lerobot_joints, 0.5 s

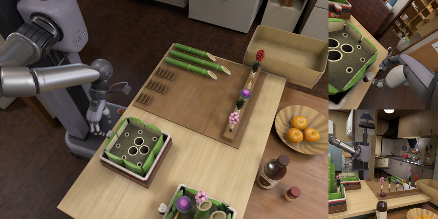R joints 146 63 24 135 78 98 -19, 357 -299 121, 12 -3 -99, -16 -99 1, 36, tips 12 15 104, 20 64 105, 6 64 105, -8 34 55. Torso joints 738. Base. Camera 720 -624 851, -22 52 -83, 94 33 -4
{"j1.pos": 146.5, "j2.pos": 63.2, "j3.pos": 23.9, "j4.pos": 135.1, "j5.pos": 77.6, "j6.pos": 98.4, "j7.pos": -19.1, "grip.pos": 45, "thumb_x.pos": 12.1, "thumb_y.pos": 14.8, "thumb_z.pos": 104.5, "index_x.pos": 20.2, "index_y.pos": 63.8, "index_z.pos": 105.4, "middle_x.pos": 5.6, "middle_y.pos": 64.0, "middle_z.pos": 105.2, "ring_x.pos": -8.3, "ring_y.pos": 33.8, "ring_z.pos": 55.2, "t1.pos": 738.2, "forward.pos": 0.0, "left.pos": 0.0, "turn_left.pos": 0.0}

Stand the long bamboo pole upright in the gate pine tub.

{"j1.pos": 154.0, "j2.pos": 64.8, "j3.pos": 25.1, "j4.pos": 136.3, "j5.pos": 82.5, "j6.pos": 103.6, "j7.pos": -22.8, "grip.pos": 46, "thumb_x.pos": 12.2, "thumb_y.pos": 15.2, "thumb_z.pos": 104.5, "index_x.pos": 20.1, "index_y.pos": 63.9, "index_z.pos": 105.4, "middle_x.pos": 5.6, "middle_y.pos": 64.0, "middle_z.pos": 105.1, "ring_x.pos": -8.2, "ring_y.pos": 33.7, "ring_z.pos": 55.0, "t1.pos": 738.1, "forward.pos": 0.0, "left.pos": 0.0, "turn_left.pos": 0.0}
